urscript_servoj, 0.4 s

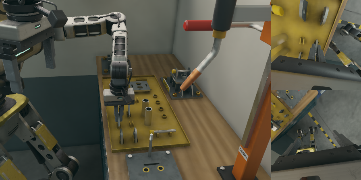R joints -11 140 39 97 142 -99 34, 350 -257 396, 0 0 -100, 0 -100 0, 110. L joints 96 31 -109 104 92 -73 8, 418 102 48, 0 0 -100, -90 -44 0, 5. Torso joints 342. Base. Camera 683 -681 653, -22 84 -50, 96 27 4
servoj([-0.1911, 2.4358, 0.6826, 1.6948, 2.4713, -1.7311, 0.5997]) # right
rq_move(0) # right
servoj([1.6842, 0.5372, -1.9066, 1.8150, 1.6022, -1.2809, 0.1392]) # left
rq_move(243) # left
set_torso([0.342])
set_base([0.000, 0.000, 0.0000])

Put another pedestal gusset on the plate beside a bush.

servoj([-0.1912, 2.4360, 0.6826, 1.6969, 2.4712, -1.7295, 0.6010]) # right
servoj([1.8123, 0.6545, -1.8259, 1.9029, 1.7203, -1.4115, 0.0943]) # left
rq_move(255) # left
